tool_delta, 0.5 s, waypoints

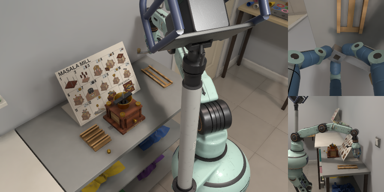R 63 904 1380, 0 99 11, -99 1 -17, 19, tips 0 -15 145, 17 9 146, -15 8 147. Base. Camera 1049, 1 68 73, 100 -2 0

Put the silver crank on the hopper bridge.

R569541418503505572485t500511495i481492490m519493490
